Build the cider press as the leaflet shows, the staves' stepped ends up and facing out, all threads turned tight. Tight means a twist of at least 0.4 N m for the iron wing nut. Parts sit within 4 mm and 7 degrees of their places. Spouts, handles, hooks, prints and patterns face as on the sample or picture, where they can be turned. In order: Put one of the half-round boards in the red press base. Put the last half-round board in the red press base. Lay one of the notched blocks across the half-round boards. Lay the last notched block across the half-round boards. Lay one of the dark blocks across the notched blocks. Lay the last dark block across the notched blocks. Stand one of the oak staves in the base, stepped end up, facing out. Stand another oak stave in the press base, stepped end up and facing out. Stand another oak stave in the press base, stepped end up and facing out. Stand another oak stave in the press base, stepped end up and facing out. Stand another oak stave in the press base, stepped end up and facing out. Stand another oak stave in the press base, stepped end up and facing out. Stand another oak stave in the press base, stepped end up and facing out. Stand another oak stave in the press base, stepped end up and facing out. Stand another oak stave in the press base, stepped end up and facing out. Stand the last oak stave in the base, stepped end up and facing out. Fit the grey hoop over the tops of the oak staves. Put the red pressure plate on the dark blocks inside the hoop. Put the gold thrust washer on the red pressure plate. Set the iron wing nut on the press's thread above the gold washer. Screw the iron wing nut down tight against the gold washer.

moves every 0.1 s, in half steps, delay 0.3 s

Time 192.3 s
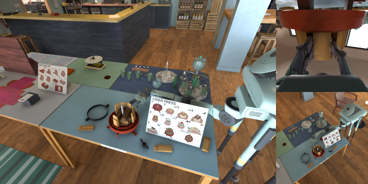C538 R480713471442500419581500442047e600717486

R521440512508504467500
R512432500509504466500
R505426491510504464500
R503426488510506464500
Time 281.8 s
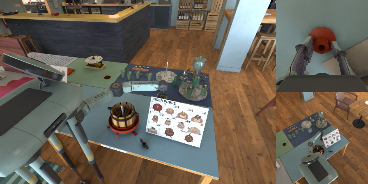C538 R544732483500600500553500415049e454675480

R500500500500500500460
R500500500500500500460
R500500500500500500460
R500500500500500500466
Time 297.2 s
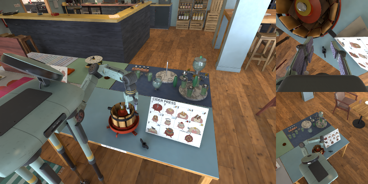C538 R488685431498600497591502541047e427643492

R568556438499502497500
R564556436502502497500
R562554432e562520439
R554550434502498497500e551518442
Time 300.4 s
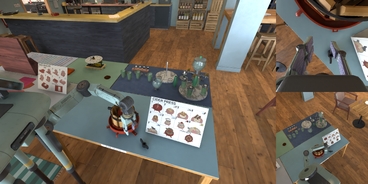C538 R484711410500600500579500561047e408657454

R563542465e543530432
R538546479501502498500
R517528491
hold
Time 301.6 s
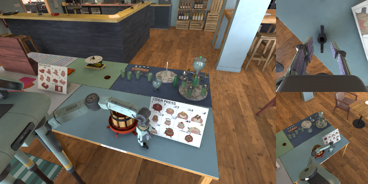C538 R505722399500600500580500560047e422665435

hold
R500540500
R500574500
R500568500
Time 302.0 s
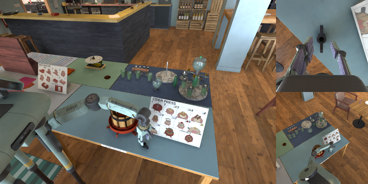C538 R505722399500600500580500560047e422665434

R500536500
R498514499
hold
hold
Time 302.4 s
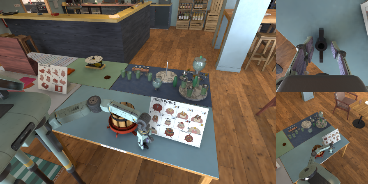C538 R505734399500600500580500560047e422672436

R500500500500500500460
R500500500500500500460
R500500500500500500460e498492499
R500500500500500500460
R500500500500500500466
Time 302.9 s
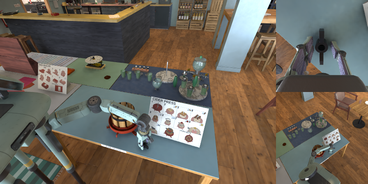C538 R505735399500600500580500560045e422672436

hold
hold
hold
hold
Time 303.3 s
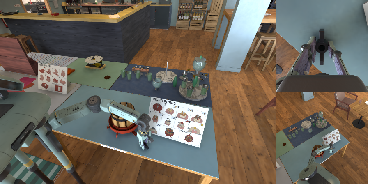C538 R505735399500600500580500560030e422671436

hold
R499474502
R497446505500502500500
R490418517498504499500
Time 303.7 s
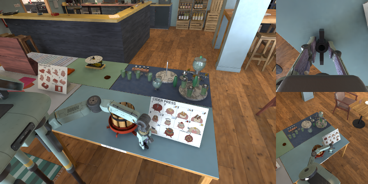C538 R505735399500600500580500560030e422671436

R481406528498504499500e478450524
R475402538500506500500e472444527
R470404543500506500500e471450529
R468408546499506502500e465456531
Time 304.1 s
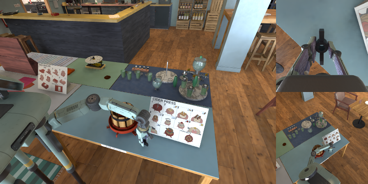C538 R503723401501600499581500558030e419664439

R464410553499506502500e464456532
R459418557500506500500e460460536
R455426559500506500500e456464539
R450432568499506502500e451466543
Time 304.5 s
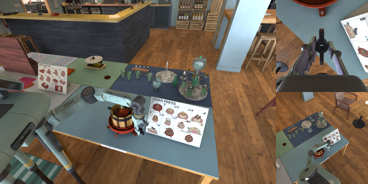C538 R496702411501600499584500554030e412653446

R446440570499504502500e448470544
R442450577501504503500e442476547
R438460580501504503500e439482547
R438472577501504503500e433488549
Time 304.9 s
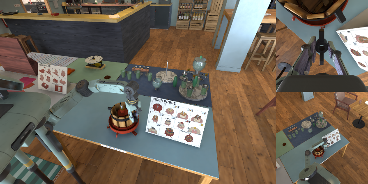C538 R486686425501600499586500551030e401646456

R435482578502504501500e431490549
R444500562502504501500e442500542
R461516542502504501500e458506531
R482514522
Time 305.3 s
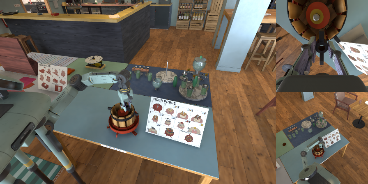C538 R472679441500600499588500548030e386643467

hold
R500500500
hold
hold
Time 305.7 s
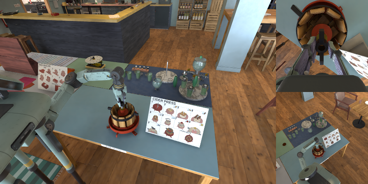C538 R465681449500600500589500546030e381644471

R500504500
R501510498
R500512500
R500512500
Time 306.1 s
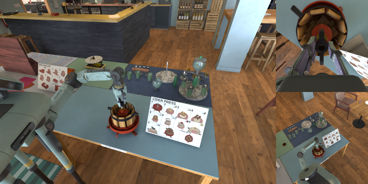C538 R465681449500600500589500546030e381644471

R500512500
R500510500
R500506500
hold
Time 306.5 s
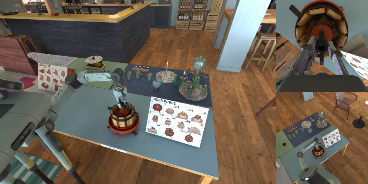C538 R465684449500600500589500546030e381645472

hold
R500504500500546500500
R500504500500590500500e505520508
R500504500500606500500
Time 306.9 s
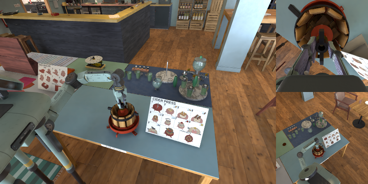C538 R465685449500600500589500546030e381646472

R500502500500606500500e508524507
R500502500500608500500
R499502502500606500500e506522506
R499502502500608500500
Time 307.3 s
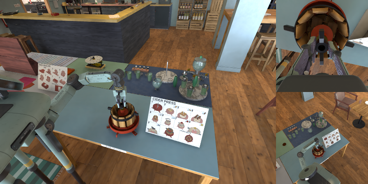C538 R465685449500600500597500475030e382650473

R499504502500600500540e504516505
R499502502500560500540
R501502503500522500540
R502502501500504500540
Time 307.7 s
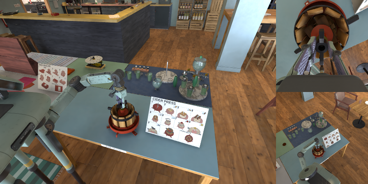C538 R465685449500600500551500414030e384654474

R500500500500500500540
hold
hold
hold
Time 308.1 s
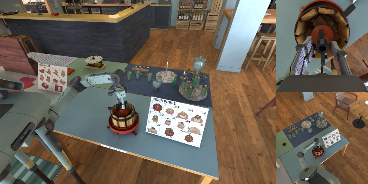C538 R465685449500600500542500409057e384655475

hold
hold
hold
R496494507
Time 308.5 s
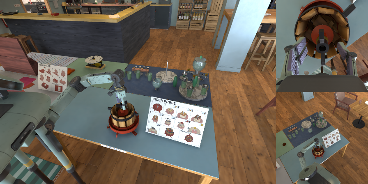C538 R465685449500600500542500409080e384655475

R492490514
R487490513
R483492509
R465496507e467492515
R449498511e444478520
R449500530500502500500e441482521
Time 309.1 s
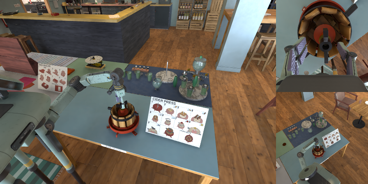C538 R463683452500600500543500409080e382654476

R465500547e455496517
R491502558499502502500e482506510
R514502558499502502500e504506500
R539502544499502502500
